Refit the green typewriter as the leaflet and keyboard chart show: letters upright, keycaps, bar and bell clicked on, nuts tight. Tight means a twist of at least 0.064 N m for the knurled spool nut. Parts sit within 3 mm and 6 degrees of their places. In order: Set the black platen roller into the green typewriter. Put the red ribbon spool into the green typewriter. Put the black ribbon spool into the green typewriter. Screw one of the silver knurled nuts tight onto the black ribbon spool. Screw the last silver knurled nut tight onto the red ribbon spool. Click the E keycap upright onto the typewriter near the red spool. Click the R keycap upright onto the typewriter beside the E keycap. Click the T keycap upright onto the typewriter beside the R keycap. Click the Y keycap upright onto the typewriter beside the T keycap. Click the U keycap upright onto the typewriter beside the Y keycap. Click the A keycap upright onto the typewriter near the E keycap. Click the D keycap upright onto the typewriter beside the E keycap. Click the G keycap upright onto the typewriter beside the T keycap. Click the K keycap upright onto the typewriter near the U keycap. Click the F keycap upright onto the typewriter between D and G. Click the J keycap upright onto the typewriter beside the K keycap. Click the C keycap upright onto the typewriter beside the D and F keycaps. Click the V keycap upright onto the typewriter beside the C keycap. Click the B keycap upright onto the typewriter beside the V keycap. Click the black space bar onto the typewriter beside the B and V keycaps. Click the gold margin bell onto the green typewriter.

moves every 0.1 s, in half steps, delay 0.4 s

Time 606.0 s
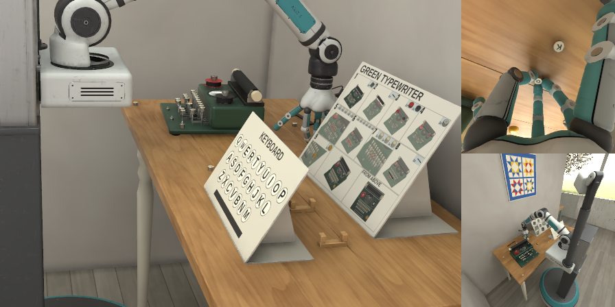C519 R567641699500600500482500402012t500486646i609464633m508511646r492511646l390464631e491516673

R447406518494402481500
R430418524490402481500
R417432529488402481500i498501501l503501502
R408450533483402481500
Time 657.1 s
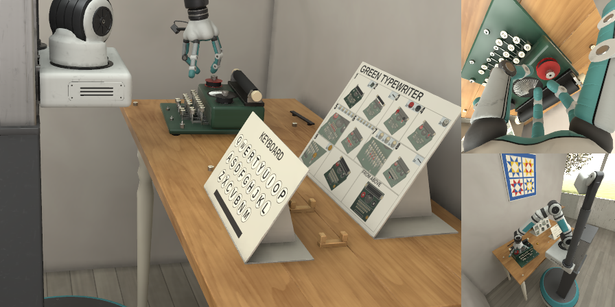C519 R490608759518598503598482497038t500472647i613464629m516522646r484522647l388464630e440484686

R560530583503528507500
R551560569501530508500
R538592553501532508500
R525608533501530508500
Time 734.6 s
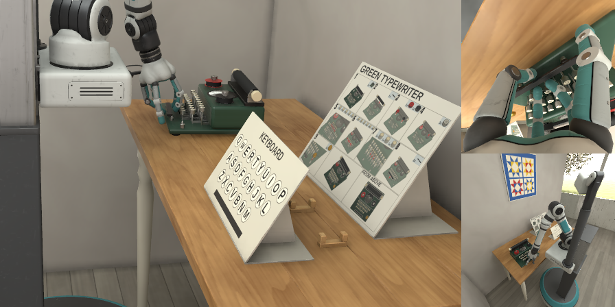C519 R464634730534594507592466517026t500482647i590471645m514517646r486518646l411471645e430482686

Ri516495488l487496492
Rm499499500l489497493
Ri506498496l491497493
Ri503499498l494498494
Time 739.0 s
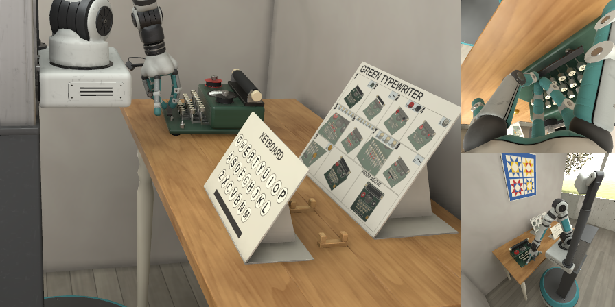C519 R463630726525597505595474518006t500490647i613463629m507508647r493511649l387463629e430479678

R483510553
R492510523
R499506503
R503504497
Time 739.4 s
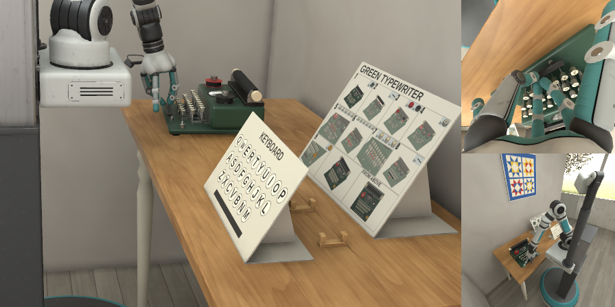C519 R461630737526597505595474518005t500490647i613463629m507508647r493509647l387463629e430481684

R504504498
hold
R502502499r501500500
R504504498r502501500
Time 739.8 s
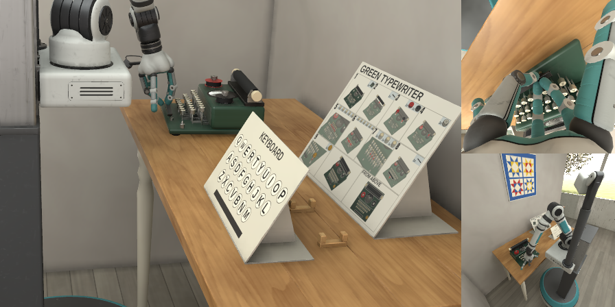C519 R459632742526597505595474518005t500490647i613463629m507508647r493508647l387463629e430483689

hold
R502506499
R501510497
R499514498r502503501
R499516498
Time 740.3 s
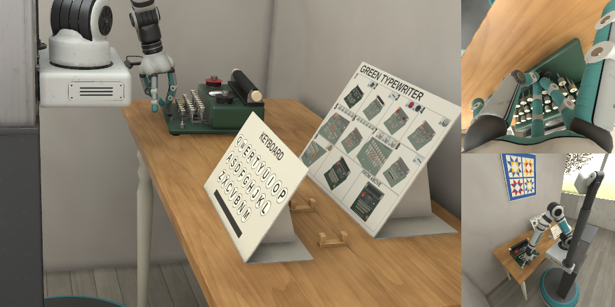C519 R460632742526597505595474518004t500490647i613463629m507508647r493507646l387463629e430484689

R501516497r502504502
R501510497m499501500
R501500497r503505503
R505490481m498501500
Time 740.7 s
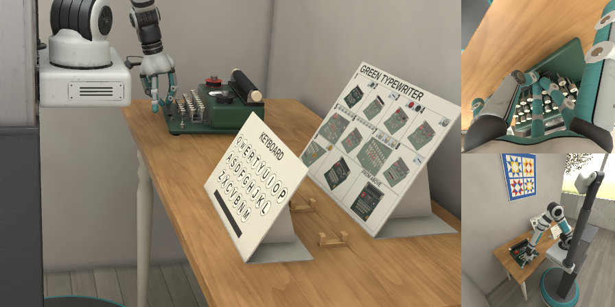C519 R460632742526596505595474518003t500490647i613463629m507507647r493506645l387463629e430484690

R512484451m498500500r502505502
R514484426m498499499r500500499
R516490419
R511496439r500498499
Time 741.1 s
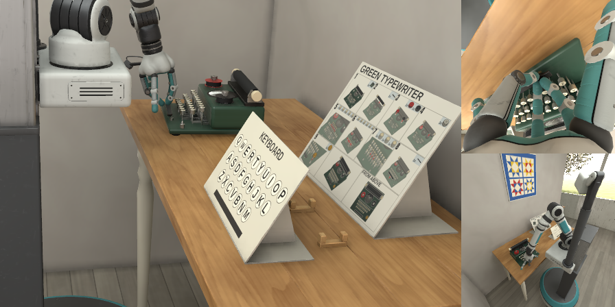C519 R460632742526596505595474518004t500490647i613463629m507508647r494507646l387463629e430484689

R505500472
hold
R499500498r501499499
hold
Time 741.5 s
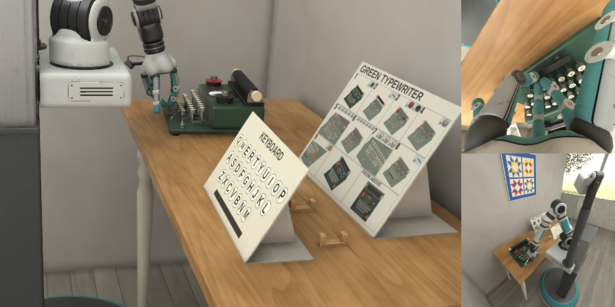C519 R463630729525597506595474518006t500490647i613463629m507509647r493510647l387463629e430479680

R501498493
R503498486
R501500476
R499506468
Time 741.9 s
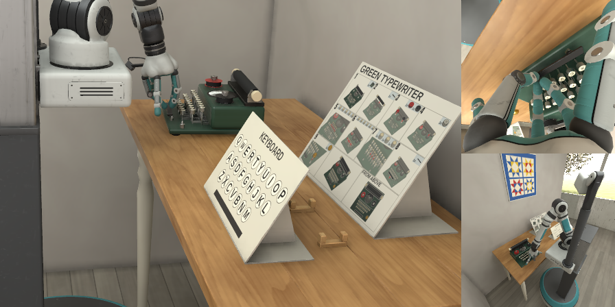C519 R463630726525597505595474518006t500490647i613463629m507508647r493509647l387463629e430479678

R499510472
R501510487
R500508496
R501508497
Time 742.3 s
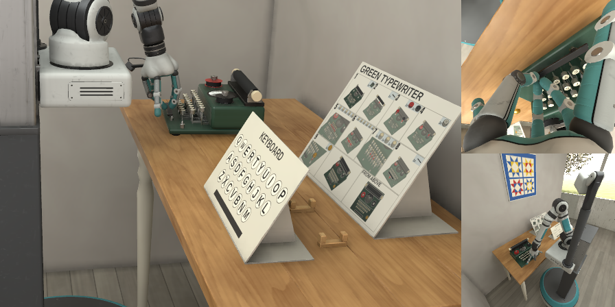C519 R464630724525597505595474518005t500490647i613463629m507508647r493509647l387463629e430478677

R504508498r501501501
R506508498m498502501
hold
R504508498m498504502r501503502
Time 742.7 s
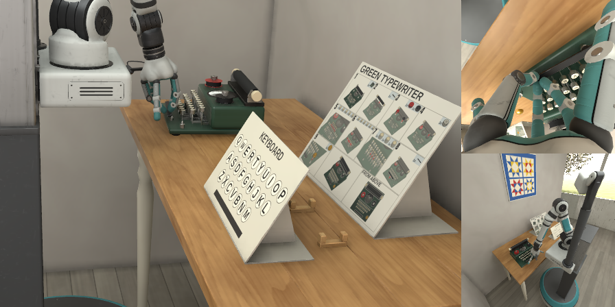C519 R464631720526597506595474518004t500490647i613463629m507507646r494507646l387463629e431478677

R504510498r501504502
R503512497m498505502
R503516497m498506502r502505502
R503522497m498507502r502506502
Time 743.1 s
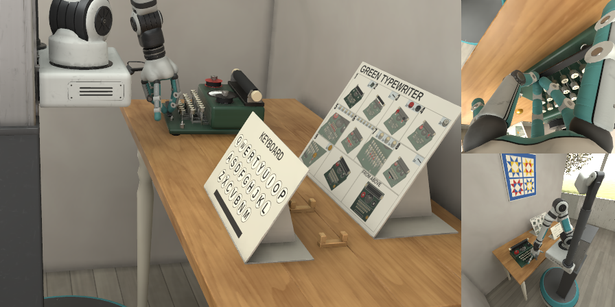C519 R464631720526596505595474518002t500490647i613463629m507505646r494506646l387463629e431478677

R503524497r502506503
Rm497508503r502507503
R506516498m497509504r502508504
R506506498
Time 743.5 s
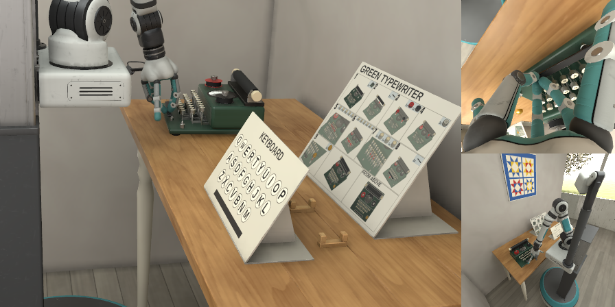C519 R464631720526596506595473518002t500490647i613463629m507505645r493505645l387463629e431478678

R505496502m496510504r502508504
R502490514499500503500r502508504
R499490522m498501500
R496492526m500495498r501498499
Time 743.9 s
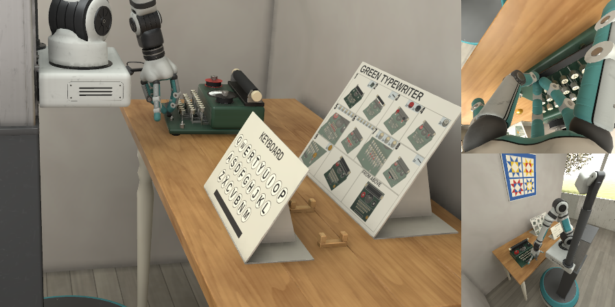C519 R464631720526596506595473518003t500490647i613463629m507506646r494506645l387463629e431479678

R494496518m499494497r500496498
R497498508m499495498
Rm499497498r501497498
hold
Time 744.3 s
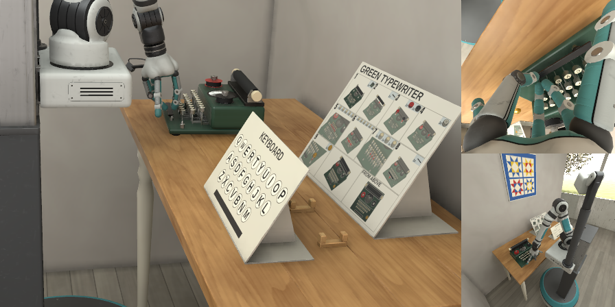C519 R464630724525597505595474518012t500490647i613463629m507514650r493514650l387463629e430478677

hold
R493506518
R487510536
R490512528
R497508508
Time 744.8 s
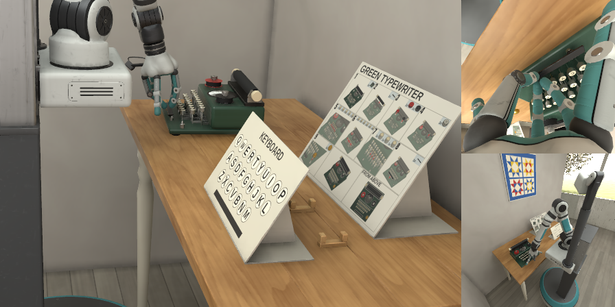C519 R463629726525597505595474518006t500490647i613463629m507508647r493509647l387463629e430479678

R501506497
R502508499
R502508499r502500500
R502508499
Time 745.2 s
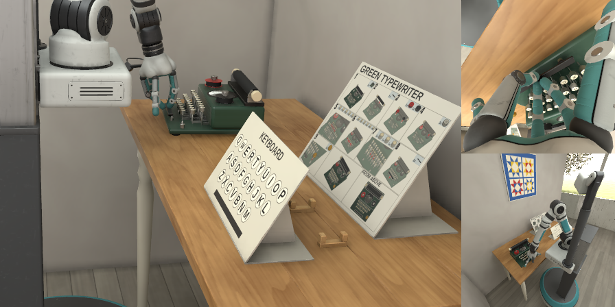C519 R462631731525597504595474518006t500490647i613463629m507508647r492508647l387463629e430480683

R504508498
hold
R502510499r503502501
R502512499
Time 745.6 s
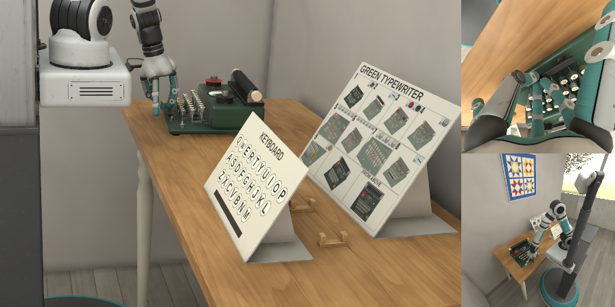C519 R462631731526597505595474518005t500490647i613463629m507508647r493507646l387463629e431481683

R502518499r503503501
R500522500m498500500r503504502
R500524500m498501500
R502522499r504506503
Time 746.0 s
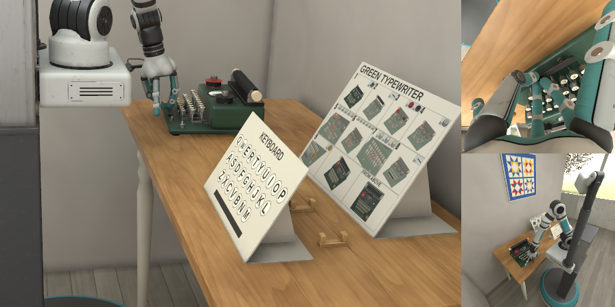C519 R462632731526597504595474518004t500490647i613463629m507508647r493506646l387463629e431481684

R501510497r505507503
R502500495m498502501
R507492480r505507503
R510486463m499500500r504507502
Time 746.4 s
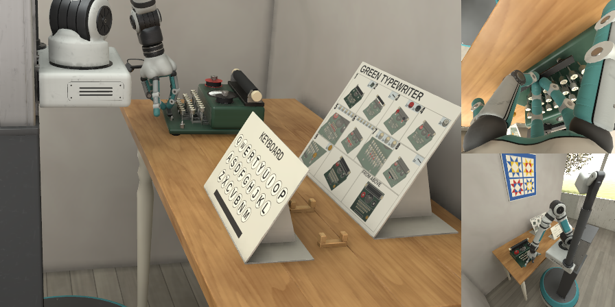C519 R462632731526596505595473518003t500490647i613463629m506507646r492505645l387463629e431481684

R507488466r501502500
Rr499498499
hold
Rm498499499r500497498
